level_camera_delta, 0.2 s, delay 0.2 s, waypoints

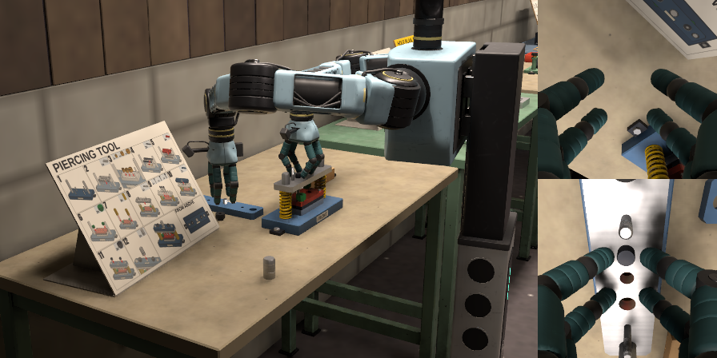R 78 532 1762, 0 100 0, -85 0 53, 18, tips 19 -17 131, 19 17 131, -19 18 131, -19 -17 131. L -113 545 1612, 0 100 0, -22 1 97, 34, tips 18 25 131, 19 -25 131, -19 -25 131, -19 25 131. Base. Camera 665, 0 30 95, 100 1 0

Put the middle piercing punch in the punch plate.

R500460510499499501509t500496500i500504500m500504500r500496500 L500500500499500500500i500500500m500499500r500500500 B500500500
